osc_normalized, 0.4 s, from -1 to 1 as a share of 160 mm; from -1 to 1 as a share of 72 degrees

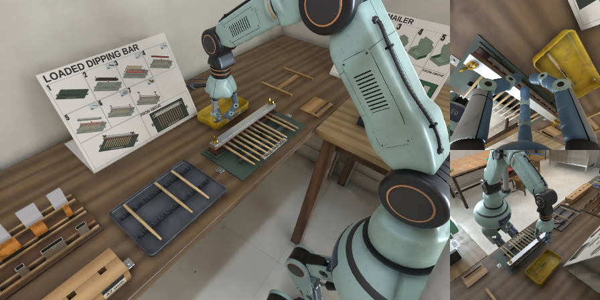R 511 -140 78, 0 -5 -100, 14 -99 5, 17, tips 0 -16 147, 15 9 146, -14 8 147. Base. Camera 85 504 634, 39 -62 -68, -84 -55 2

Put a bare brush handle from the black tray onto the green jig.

[-0.104, 0.417, -0.002, 0.006, 0.027, 0.642, 0.74, 0.000, 0.000, 0.000, 0.000, 0.000, 0.000, -0.010, 0.006, 0.000, 0.000, 0.000, 0.000]
